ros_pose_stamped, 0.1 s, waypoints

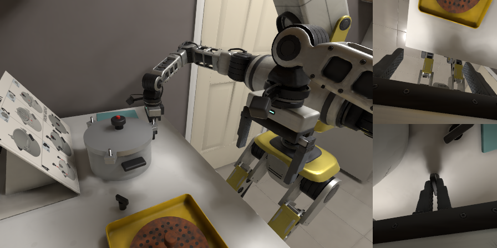R 337 -375 43, 0 0 -100, -23 -97 0, 9. L 320 130 254, 0 0 -100, 0 -100 0, 110. Base. Camera 638 317 501, -49 -72 -49, -85 52 7
right_pose: {position: {x: 0.3371, y: -0.3753, z: 0.0429}, orientation: {x: -0.993, y: 0.118, z: 0.000, w: 0.002}}
right_gripper: {position: 0.0089}
left_pose: {position: {x: 0.3200, y: 0.1300, z: 0.2543}, orientation: {x: -1.000, y: 0.000, z: -0.001, w: 0.000}}
left_gripper: {position: 0.1100}
base: {forward: 0.0000, left: 0.0000, turn_left: 0.000}

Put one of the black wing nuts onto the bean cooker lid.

right_pose: {position: {x: 0.3406, y: -0.3684, z: 0.0936}, orientation: {x: -0.993, y: 0.118, z: 0.000, w: 0.003}}
right_gripper: {position: 0.0003}
left_pose: {position: {x: 0.3199, y: 0.1300, z: 0.2543}, orientation: {x: -1.000, y: 0.000, z: -0.001, w: 0.000}}
base: {forward: 0.0001, left: 0.0000, turn_left: 0.000}
